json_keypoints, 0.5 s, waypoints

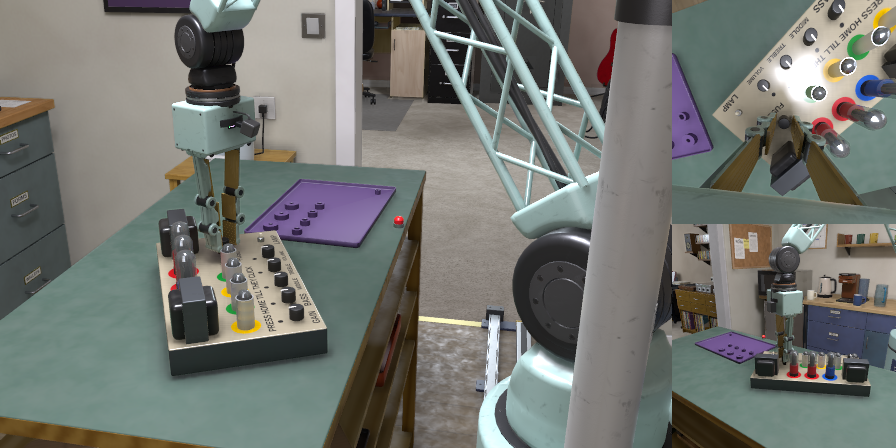R 713 -196 94, 0 0 -100, 11 99 0, 31. Base. Camera -98 750 595, 48 -80 -37, -86 -52 -1
{"arm": {"points": [713.4, -196.3, 214.3, 710.4, -221.0, 94.3, 715.9, -170.8, 94.4]}, "base": [0.0, 0.0, 0.000]}

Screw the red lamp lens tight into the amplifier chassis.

{"arm": {"points": [711.8, -201.5, 251.6, 710.1, -226.4, 131.5, 713.5, -175.9, 131.6]}, "base": [0.0, -0.1, 0.000]}
